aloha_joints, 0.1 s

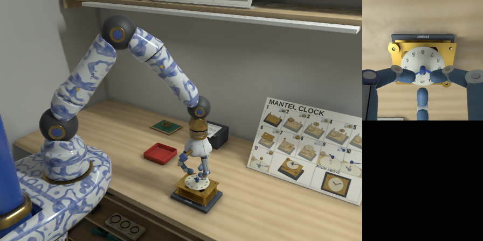R joints 45 31 -7 111 6 38 -116, 333 -334 105, 0 0 -100, 49 87 0, 26, tips 0 -21 132, 18 11 133, -18 10 133. Torso joints 558. Base. Camera -446 -791 766, 74 50 -45, 56 -83 0
[0.780, 0.538, -0.126, 1.944, 0.097, 0.663, -2.022, 0.18, 0.000, -0.021, 0.132, 0.018, 0.011, 0.133, -0.018, 0.010, 0.133, 0.558, 0.000, 0.000, 0.000]

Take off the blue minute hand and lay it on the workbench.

[0.775, 0.537, -0.129, 1.946, 0.095, 0.659, -2.015, 0.18, 0.000, -0.021, 0.132, 0.018, 0.010, 0.133, -0.018, 0.011, 0.133, 0.558, 0.000, 0.000, 0.000]
